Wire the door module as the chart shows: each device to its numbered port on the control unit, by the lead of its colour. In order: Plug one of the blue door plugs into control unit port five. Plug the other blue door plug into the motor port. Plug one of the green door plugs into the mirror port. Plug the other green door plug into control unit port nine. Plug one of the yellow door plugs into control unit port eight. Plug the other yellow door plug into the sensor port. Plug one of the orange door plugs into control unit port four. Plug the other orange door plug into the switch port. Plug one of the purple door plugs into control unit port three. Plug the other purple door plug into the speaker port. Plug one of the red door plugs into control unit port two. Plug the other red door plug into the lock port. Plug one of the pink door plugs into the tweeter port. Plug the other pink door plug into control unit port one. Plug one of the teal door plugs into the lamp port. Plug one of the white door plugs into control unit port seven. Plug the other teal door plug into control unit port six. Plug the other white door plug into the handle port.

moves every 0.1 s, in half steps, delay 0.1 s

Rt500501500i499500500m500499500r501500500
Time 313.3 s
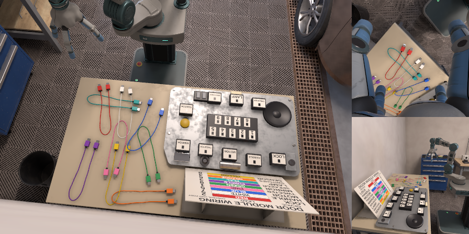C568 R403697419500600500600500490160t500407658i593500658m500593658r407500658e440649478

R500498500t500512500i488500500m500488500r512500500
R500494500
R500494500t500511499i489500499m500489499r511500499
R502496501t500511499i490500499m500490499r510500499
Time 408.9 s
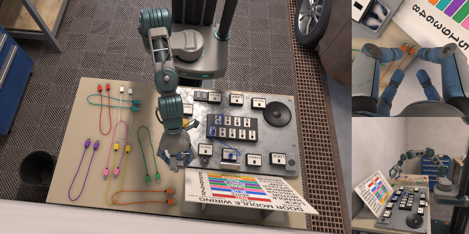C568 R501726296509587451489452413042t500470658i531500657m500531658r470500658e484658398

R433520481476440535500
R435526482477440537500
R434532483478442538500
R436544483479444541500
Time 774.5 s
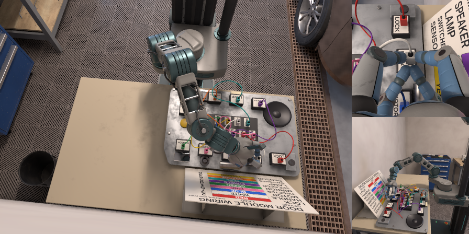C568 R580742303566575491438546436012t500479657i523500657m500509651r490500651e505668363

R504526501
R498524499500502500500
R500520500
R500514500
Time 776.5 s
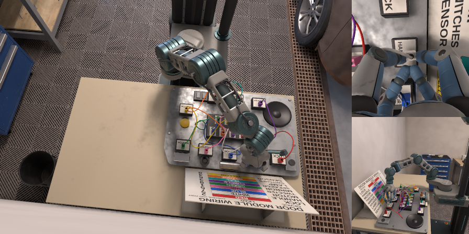C568 R581749303518598496421512440011t500480657i524500658m500510652r489500652e528667361

R506496499506500543500
R503498502
R499502504499502504500
hold
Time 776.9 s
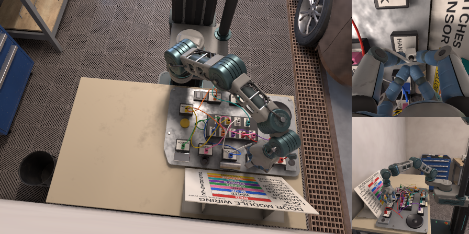C568 R582748303492600501420495441011t500480657i524500658m500510652r489500652e543671359

hold
hold
hold
hold
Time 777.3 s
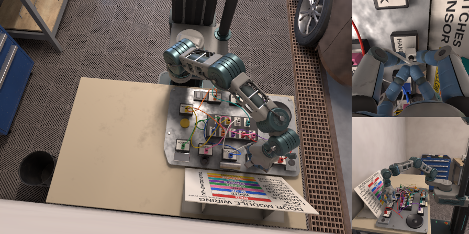C568 R582748303494600500419495441011t500480657i524500658m500510652r489500652e543671359

hold
R496504502498500499500t500519490i469500482m500485491r515500491
R493504503495500497500t500523487i463500477m500480486r521500486
R493508503i462500476m500479486
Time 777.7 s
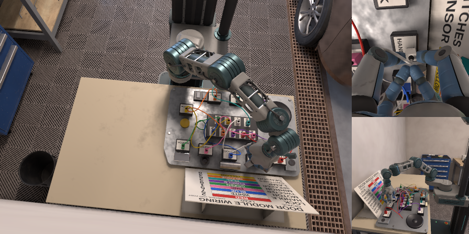C568 R581748303494600499419495442010t500480657i524500658m500509651r490500651e542671360

R497512501t500523487m500480486r520500486
R500516500
R499518502
R499516502
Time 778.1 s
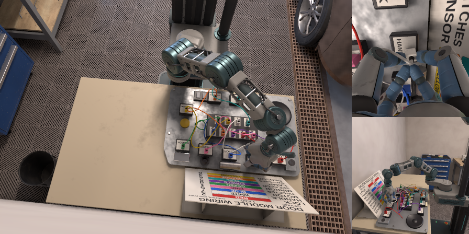C568 R581749303496600497419495442008t500481656i524500658m500508651r491500651e541671360

R499520502
R499520502
R499522502
hold
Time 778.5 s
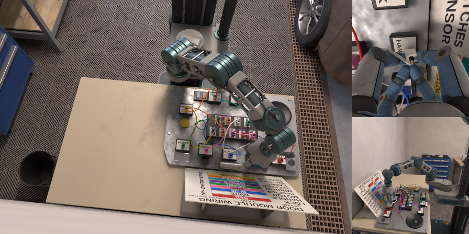C568 R581750303496600497419495442008t500481656i524500658m500508651r491500651e541671360

hold
hold
R500506500
R500500500
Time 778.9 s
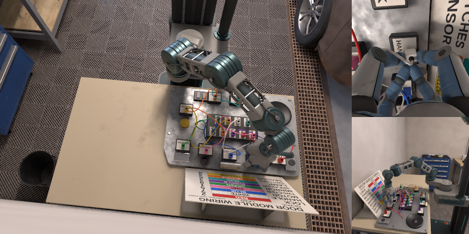C568 R581751303496600497419495442008t500481656i524500658m500508651r491500651e541671360

R500498500
R500496500
hold
hold
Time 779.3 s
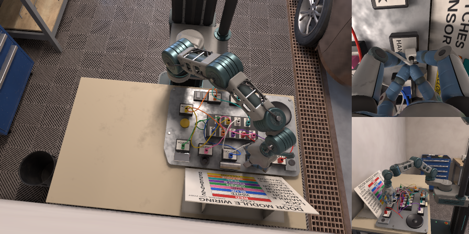C568 R581751303495600498419495442008t500481656i524500658m500508651r491500651e541671360

Rt500520489i465500479m500483488r517500488
Rt500508495i480500489m500497497r503500497
Rt500495500i498500498m500515505r487500505
R499496502t500491501i505500500m500520506r481500506
Rt500491501i505500500
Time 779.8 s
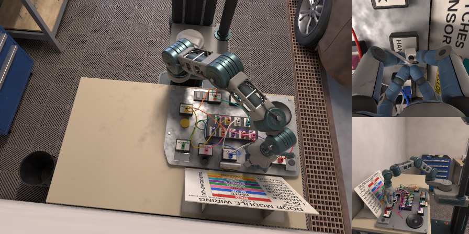C568 R581751303495600498419495442014t500478656i525500658m500511652r487500652e541671360

R500498500t500493501i505500500m500510503
Rt500495501i502500500
hold
hold
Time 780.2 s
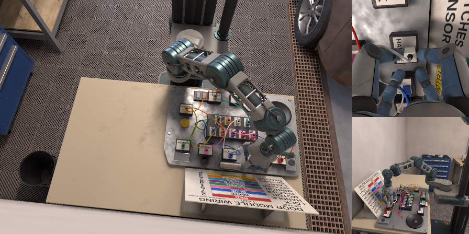C568 R581750303495600498419495442041t500469658i530500658m500528658r471500657e541671360

Rt500499500
hold
Rt500501500
hold
R500498500
R500482500498500499500
R500460500496500495500
R499422502490500490500t500501500
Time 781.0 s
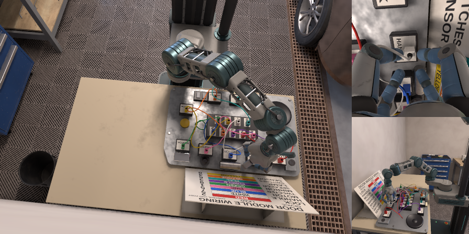C568 R581748303496600497419495442040t500470658i530500658m500529658r471500657e541670361

R498390503485500487500
R491372513485498487500
R481372524487496491500
R460388543494494498500
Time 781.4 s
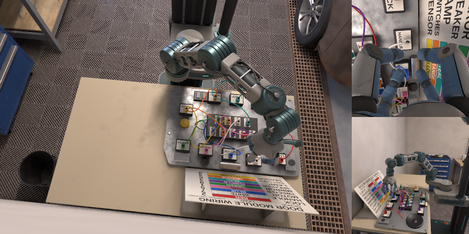C568 R580725304505599487419496441039t500471658i530500658m500529658r471500657e534660368

R444406563502492504500t500494500i505500500m500506500r494500500
R429430582509492508500t500482500i517500500m500518500r482500500
R421450594514492512500m500517500r483500500
R416470600516494511500i512500500
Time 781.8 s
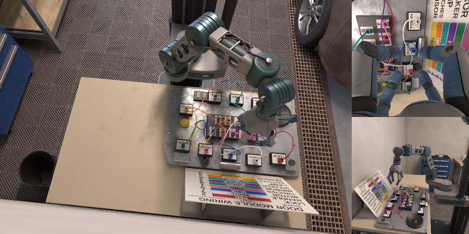C568 R568706319503599488423495437061t500459658i539500658m500539658r461500658e524649381

R415482602518498510500
R411490601517502507500r498500500
R414494596514504505500
R424498586509508501500e408494563
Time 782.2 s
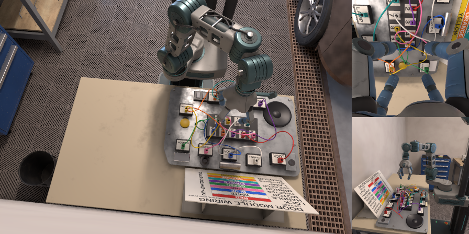C568 R550701340499600498424498436075t500453658i547500658m500547658r453500657e510643395

R437500573504510498500e412498563
R450500558503508499500e438498552
R471500536503506499500
R489502516
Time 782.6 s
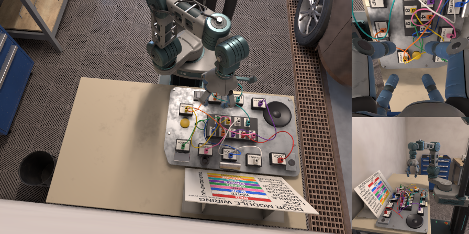C568 R538702354499600499420499440075t500453658i547500658m500547658r453500657e493642408

R495502504
hold
R500500500
hold
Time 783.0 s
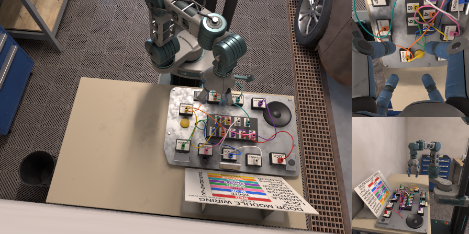C568 R537702355499600500420500441075t500453658i547500658m500547658r453500657e491642410

hold
hold
hold
hold
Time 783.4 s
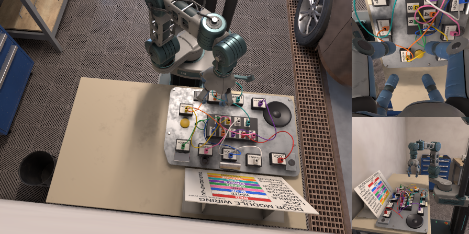C568 R537702355499600501420500441075t500453658i547500658m500547658r453500657e491642410

hold
hold
hold
hold
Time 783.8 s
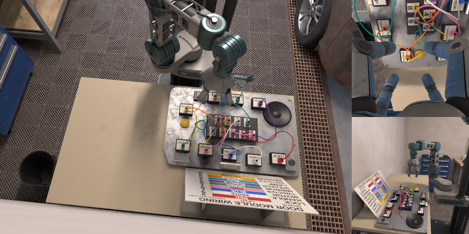C568 R537702355499600501420500441075t500453658i547500658m500547658r453500657e491642410

done
